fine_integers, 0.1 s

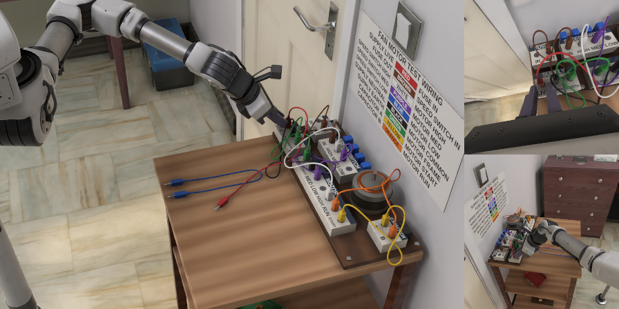R 801 -81 890, 62 -19 -76, -30 -95 0, 17. Base. Camera 80 -944 1802, 41 61 -68, 83 -56 -1
80056,-8132,88990,28231,-4385,10394,1743,0,0,0

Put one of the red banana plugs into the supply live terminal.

76210,-8292,92028,28973,-3936,9022,1744,-3,2,0
